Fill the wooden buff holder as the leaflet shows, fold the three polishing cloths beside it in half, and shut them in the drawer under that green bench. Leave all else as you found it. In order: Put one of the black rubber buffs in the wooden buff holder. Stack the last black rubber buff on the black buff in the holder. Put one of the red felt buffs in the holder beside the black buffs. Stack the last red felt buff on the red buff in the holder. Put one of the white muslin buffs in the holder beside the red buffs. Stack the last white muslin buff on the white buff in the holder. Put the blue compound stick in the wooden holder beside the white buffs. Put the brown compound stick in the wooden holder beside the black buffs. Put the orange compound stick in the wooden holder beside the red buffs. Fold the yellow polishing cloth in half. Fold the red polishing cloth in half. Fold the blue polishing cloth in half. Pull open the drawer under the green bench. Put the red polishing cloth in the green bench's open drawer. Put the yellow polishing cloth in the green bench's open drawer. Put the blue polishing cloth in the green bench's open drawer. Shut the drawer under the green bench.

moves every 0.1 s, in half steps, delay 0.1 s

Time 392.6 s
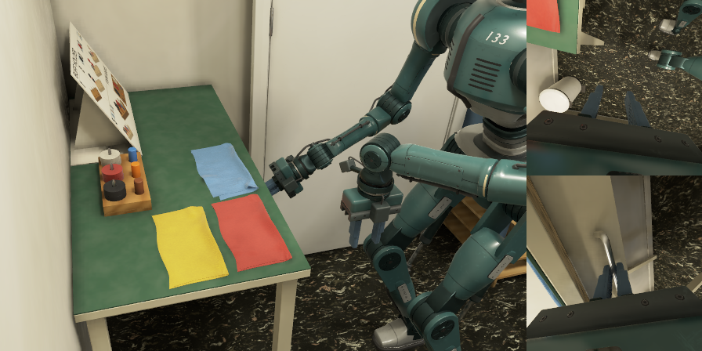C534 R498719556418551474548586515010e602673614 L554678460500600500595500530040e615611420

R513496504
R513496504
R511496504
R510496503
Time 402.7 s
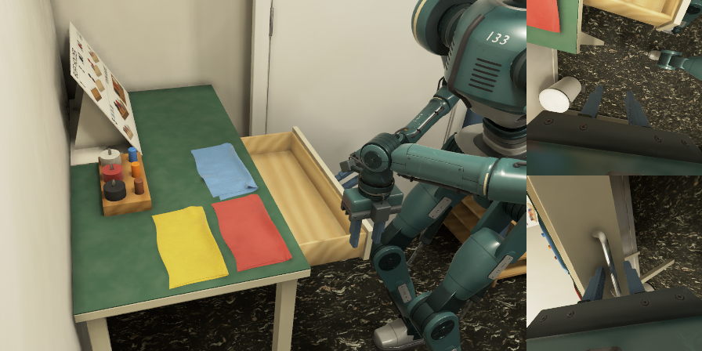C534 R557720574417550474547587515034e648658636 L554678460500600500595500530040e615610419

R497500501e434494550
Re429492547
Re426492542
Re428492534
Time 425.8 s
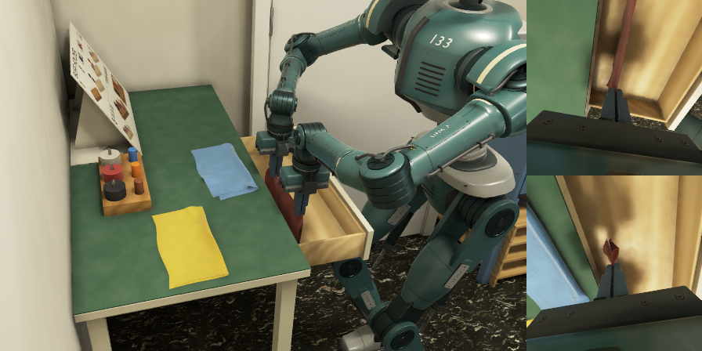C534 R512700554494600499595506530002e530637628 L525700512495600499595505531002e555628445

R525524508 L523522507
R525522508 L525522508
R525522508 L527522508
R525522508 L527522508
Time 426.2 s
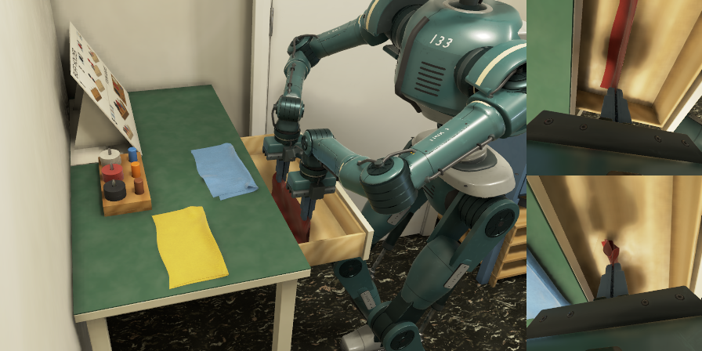C534 R517705555494600499595506530002e532639630 L530705513495600498595505531002e556631446

R527522508 L525520508
R525520508 L525520508
R525522508 L525522508
R524522510 L525522508
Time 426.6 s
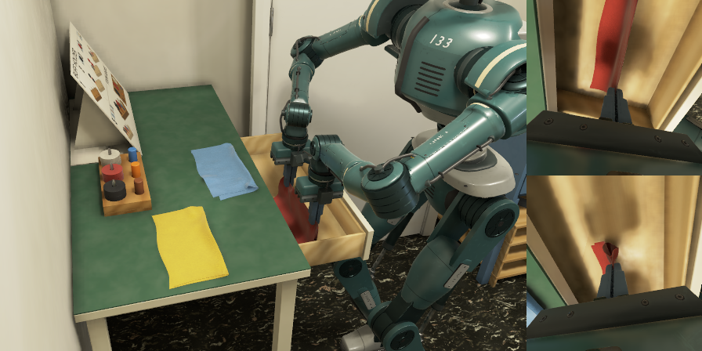C534 R522709557495600499595506530002e535640631 L536709515495600498595505531002e558634447

R526522510 L525520508
R525520508 L525520508
R525520508 L527520508
R525520508 L525520508
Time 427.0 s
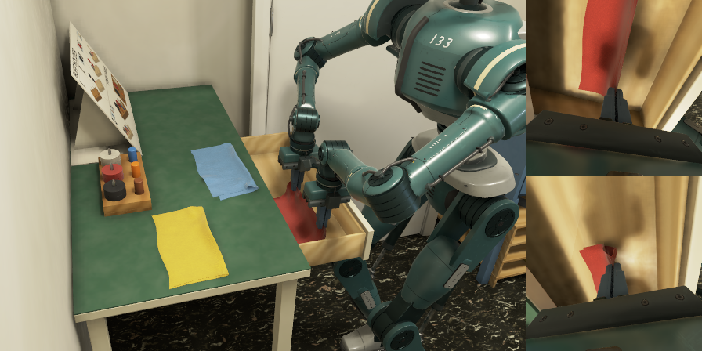C534 R528714559494600499595506530002e538642633 L541714517495600498595505530002e559638448

R527522508 L525520506
R527522508 L525522506
R523518507 L523518507
R519514506 L519514506
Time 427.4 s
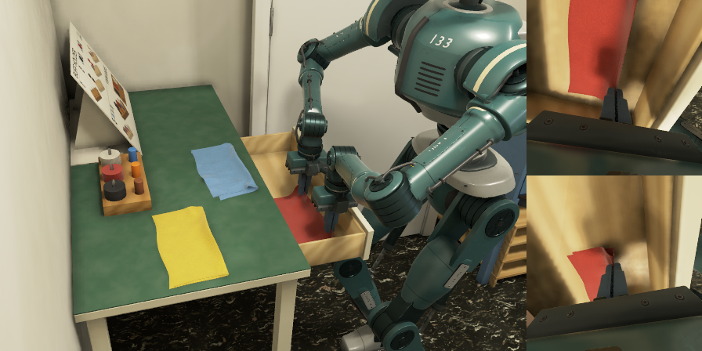C534 R533718561495600498595506530002e540643634 L546718519495600498595505530002e561641449

R513512504 L515512505
R511510504 L511510504
R507508504 L508506502
R505504504 L504504501
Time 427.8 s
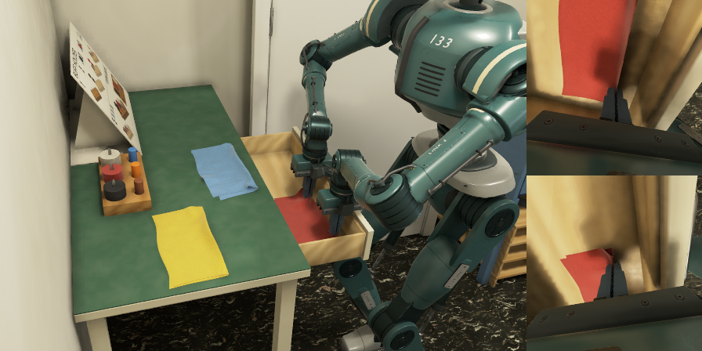C534 R536721561495600498595506530002e542644634 L550721519495600498595505530002e561643450

hold
hold
R500500500
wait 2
R500500500501500498514 L502500501500500500514
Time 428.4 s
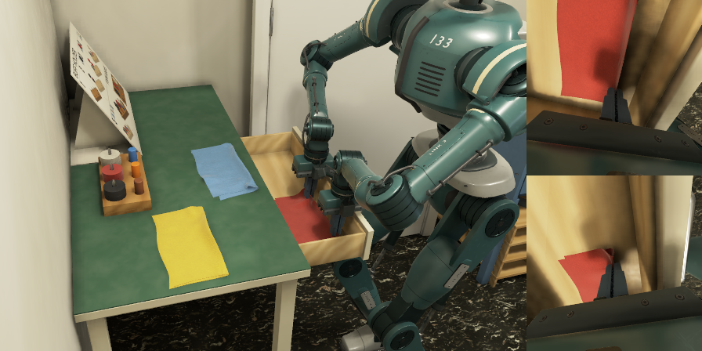C534 R537721562495600498595506530002e542644634 L550721520495600498595505530002e562643450

hold
hold
hold
hold
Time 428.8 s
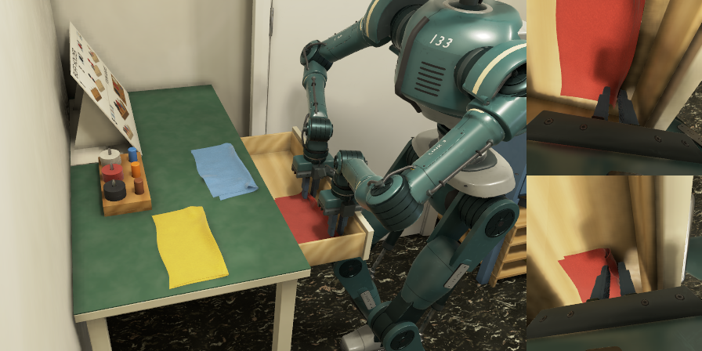C534 R537721562495600499595505530016e542644634 L550721520495600498595505530016e562643450

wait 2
R500492500 L500492500
R500484500e492490504 L500482500
R498472499499500502500 L498472499
R500464500 L499464497
R498454499 L497456497
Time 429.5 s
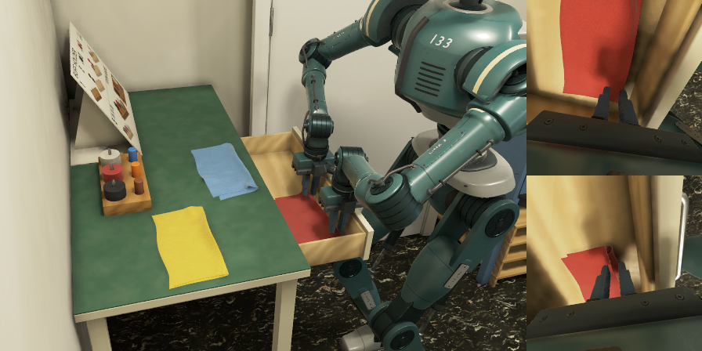C534 R537717562495600498595506530016e540642635 L550717520495600499595505530016e561641449

R493446496500500500504 L494448494498502499504
R484438491 L484438491
R477434487500500500506 L479434487500500500504
R472432483 L472432483
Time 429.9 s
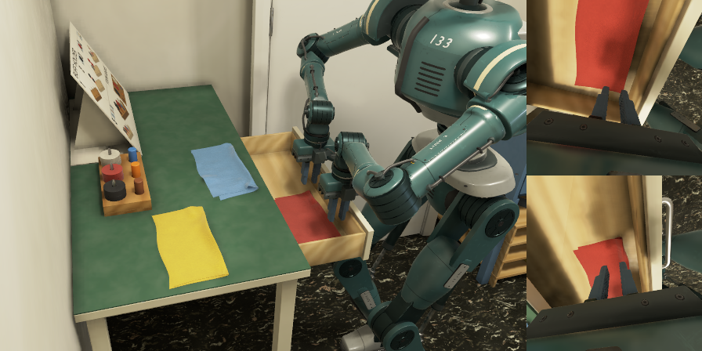C534 R534705560494600498595506530024e537638636 L548705518495600498595505530024e558634446

R470434482500500500504 L469436480500500500504e487454481
R469436480 L467438477
R463438478 L463438476498500499503
R457450470 L457450470
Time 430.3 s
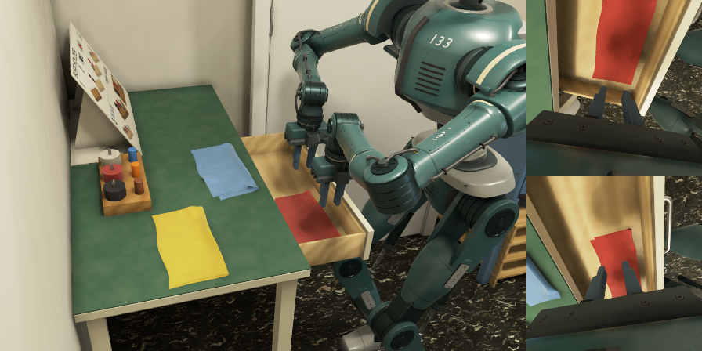C534 R528690556494600498595506530028e532635632 L541690514495600498595506530031e556625441

R449462461501500498503 L451462464
R445478455 L445480455
R442492452 L442492452
R442498450 L442498450
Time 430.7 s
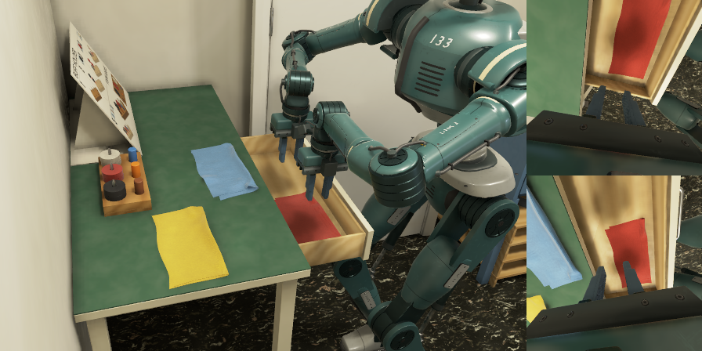C534 R517683548495600499595505530031e525635622 L530684505495600498595505530031e557619436

R442500450 L442500450500500500503
R442500450 L442500450
R442500450499500502503 L442500450
R442498450 L442500450
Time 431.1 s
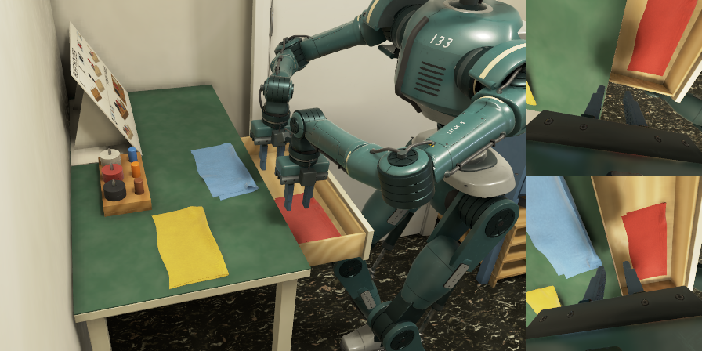C534 R504683537495600499595505530031e520635610 L518683495496600498595505530034e559617433

R442498450 L442502452
R440500450 L442502450
R440500452 L442500450500500500503
R442500452 L442500450
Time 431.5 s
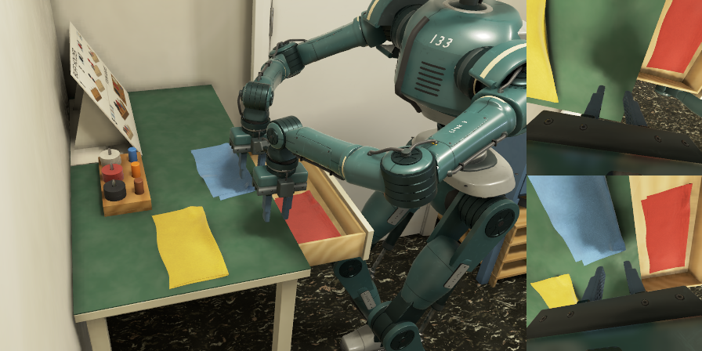C534 R491683526495600499595505530034e516633597 L505684484496600498595505530034e559616432

R442498450497500501503 L442500452
R442498450 L442500452
R442500452 L442500450
R442500452 L444500451
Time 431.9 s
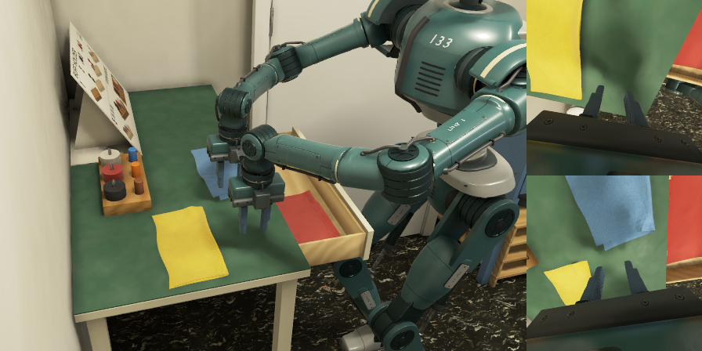C534 R479683516495600498595505530037e514630583 L493684473496600498595504530037e557615435

R442500450 L444502451
R449506457 L450506459
R460512467 L460512467
R476520482 L475520480
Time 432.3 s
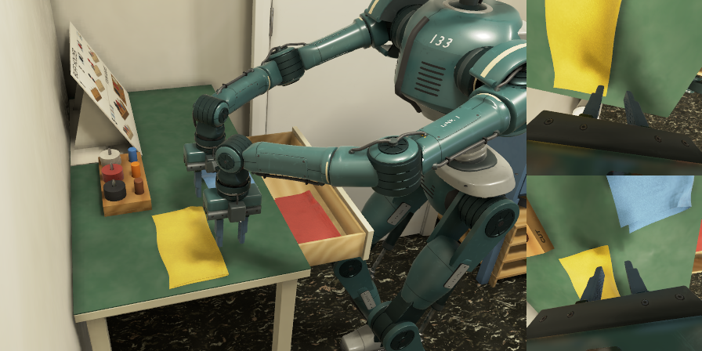C534 R468684506496600498595505530037e515625566 L482684463496600498595504530037e553616441

R488526490 L488526492499500502500
R495524496 L496522499
R498516499 L500516500
R500508500 L500508500
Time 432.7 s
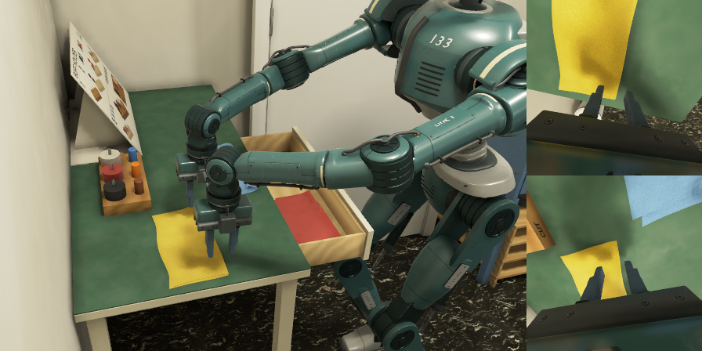C534 R465689504495600498595505530037e516625562 L479689461496600498595505530037e552618443

hold
L500500500
hold
hold
R501506503 L500504500
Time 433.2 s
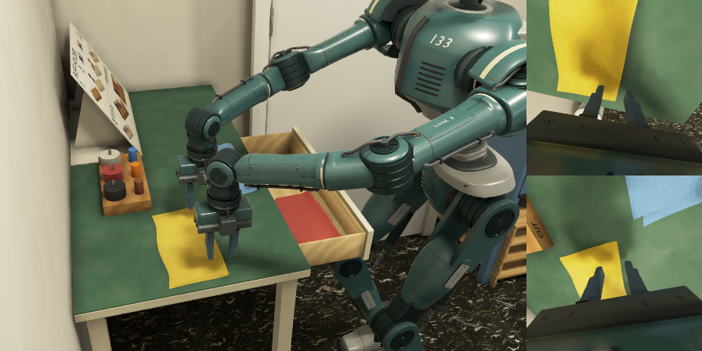C534 R465689504495600498595506530037e516626562 L479690461495600498595505530037e552618443

R501512503 L500510500502500501500
R501518503 L500518500
R502520501502500501500 L501520498
R502516501 L500516500
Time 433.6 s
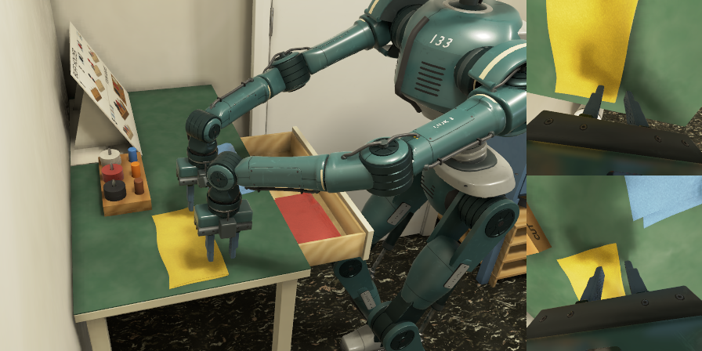C534 R466692505495600498595505530037e517627562 L479692461495600499595505530037e552620444

R500510500 L500510500
R499506502 L500506500
hold
hold
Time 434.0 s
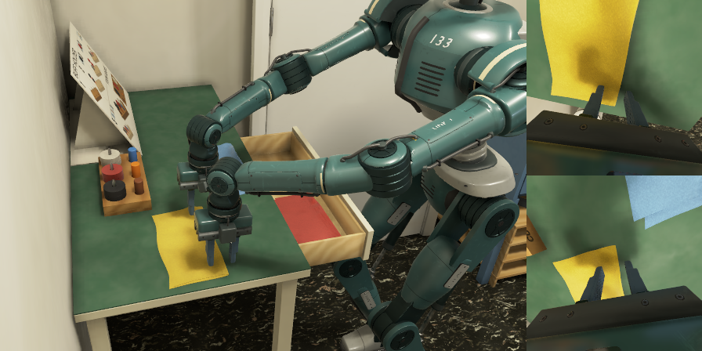C534 R466694505495600499595505530037e517627561 L479694461495600499595505530037e552620445

hold
R500502500 L498502499
R500508500 L498508499
R500514500 L500512500
R500516500 L500514500
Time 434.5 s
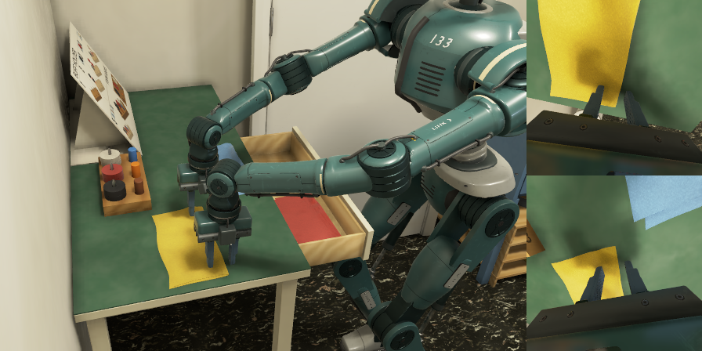C534 R466696505495600499595505530037e518628561 L479696461495600499595505530037e552621445

R498512499 L500512500
R498508499 L500510500
R498508499
hold
